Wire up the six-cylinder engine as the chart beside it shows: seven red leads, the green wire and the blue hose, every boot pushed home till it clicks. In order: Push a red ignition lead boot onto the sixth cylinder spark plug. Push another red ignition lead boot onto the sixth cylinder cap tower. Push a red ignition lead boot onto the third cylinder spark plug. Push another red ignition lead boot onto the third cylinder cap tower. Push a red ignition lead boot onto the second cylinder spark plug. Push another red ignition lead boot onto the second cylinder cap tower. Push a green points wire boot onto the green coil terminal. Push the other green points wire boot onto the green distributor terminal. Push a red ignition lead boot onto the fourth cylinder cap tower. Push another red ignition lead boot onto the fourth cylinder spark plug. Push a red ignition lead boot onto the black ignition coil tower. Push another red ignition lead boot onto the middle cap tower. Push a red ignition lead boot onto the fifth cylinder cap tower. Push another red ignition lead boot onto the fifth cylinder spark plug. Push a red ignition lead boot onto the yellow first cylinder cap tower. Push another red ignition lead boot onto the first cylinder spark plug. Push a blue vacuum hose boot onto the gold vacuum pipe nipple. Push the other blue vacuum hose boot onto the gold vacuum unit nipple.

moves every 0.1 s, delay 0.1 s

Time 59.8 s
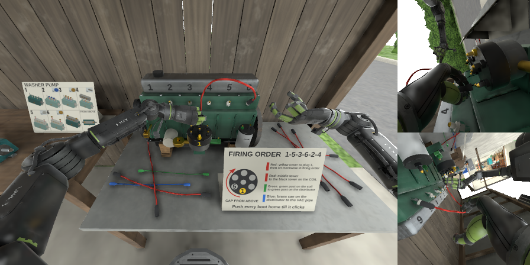C541 R577559360445461574417532455069t515505624i523588625m506589625r490540566l479539559e623580261 L500590378553543573418505557013t513467624i523440626m505438626r490457556l478458551e407571302 E500541

L498504499i498517493m500513494
L498503499
L499502499
L499503498
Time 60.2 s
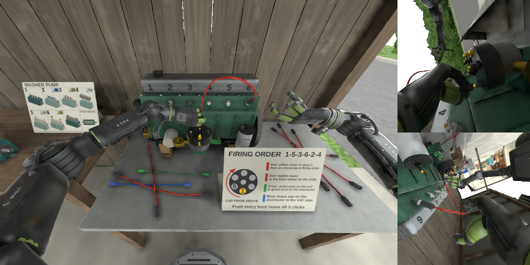C541 R577559360445461574417532455069t515505624i523588625m506589625r490540566l479539559e623580261 L500592379553543573418504557013t512467624i523441626m505438626r490457556l478458551e407572302 E500541

L499504498
L499503499
L499503500
L499504500
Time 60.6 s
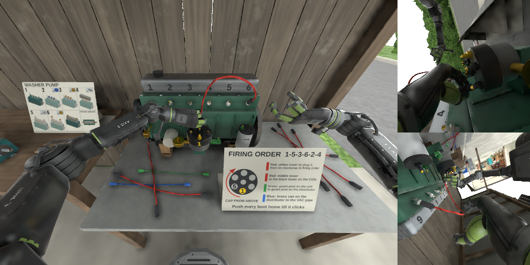C541 R577559360445461574417532455069t515505624i523588625m506589625r490540566l479539559e623580261 L500593378553543573418504557013t512467624i523440626m505437626r490457556l478458551e407573302 E500541

L499499499t506472489m500514494
hold
hold
hold
